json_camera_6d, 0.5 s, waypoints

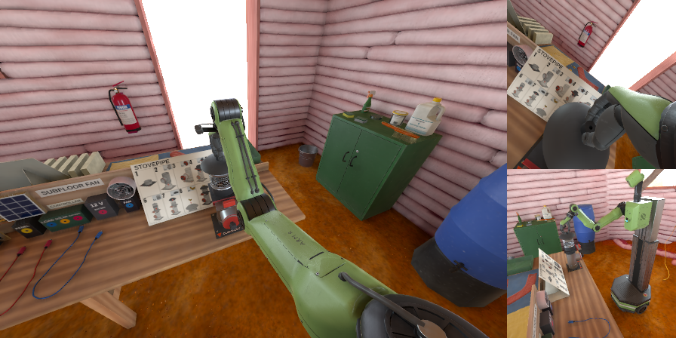R -133 -53 648, 0 80 60, -44 -54 72, 19, tips 15 27 124, 23 61 125, 7 63 126, -10 43 56. Base. Head -26 36. Camera 732, 0 -81 -59
{"arm": {"position": [-0.133, -0.053, 0.648], "rotation": [-0.898, 0.270, -0.349, -0.441, -0.541, 0.716], "gripper": 0.019, "thumb": [0.015, 0.027, 0.124], "index": [0.023, 0.061, 0.125], "middle": [0.007, 0.063, 0.126], "ring": [-0.010, 0.043, 0.056]}, "base": [0.000, 0.000, 0.000], "head": [-0.448, 0.630]}

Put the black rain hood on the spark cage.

{"arm": {"position": [-0.134, -0.043, 0.655], "rotation": [-0.897, 0.267, -0.351, -0.441, -0.535, 0.721], "gripper": 0.004, "thumb": [0.017, 0.044, 0.120], "index": [0.023, 0.053, 0.122], "middle": [0.006, 0.053, 0.122], "ring": [-0.010, 0.042, 0.056]}, "base": [0.000, 0.000, 0.000], "head": [-0.449, 0.630]}
